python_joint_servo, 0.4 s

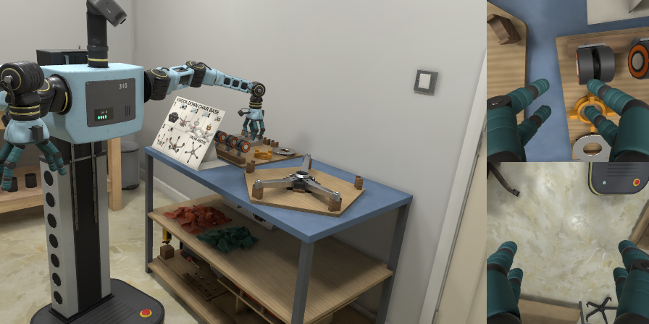R joints 56 105 -41 126 106 -98 -64, 325 -406 1042, 0 1 -100, 0 100 1, 112, tips 19 -66 131, 19 66 131, -19 66 131, -19 -66 131. L joints 69 107 -89 59 -75 77 107, 198 745 910, 0 0 -100, -92 40 0, 42, tips 19 29 131, 19 -29 131, -19 -29 131, -19 29 131. Torso joints 680. Base. Camera 1205 -883 1398, -52 80 -31, 83 56 7
right.servo_j([0.981, 1.824, -0.716, 2.190, 1.851, -1.714, -1.123])
right.gripper.move(0.112)
right.move_thumb(0.019, -0.066, 0.131)
right.move_index(0.019, 0.066, 0.131)
right.move_middle(-0.019, 0.066, 0.131)
right.move_ring(-0.019, -0.066, 0.131)
left.servo_j([1.212, 1.864, -1.551, 1.029, -1.302, 1.351, 1.867])
left.gripper.move(0.042)
left.move_thumb(0.019, 0.029, 0.131)
left.move_index(0.019, -0.029, 0.131)
left.move_middle(-0.019, -0.029, 0.131)
left.move_ring(-0.019, 0.029, 0.131)
torso.move(0.680)
base.move(0.000, 0.000, 0.000)

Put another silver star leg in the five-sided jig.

right.servo_j([0.982, 1.828, -0.717, 2.192, 1.852, -1.712, -1.125])
left.servo_j([1.212, 1.866, -1.551, 1.032, -1.301, 1.351, 1.867])
base.move(-0.033, 0.088, 0.048)
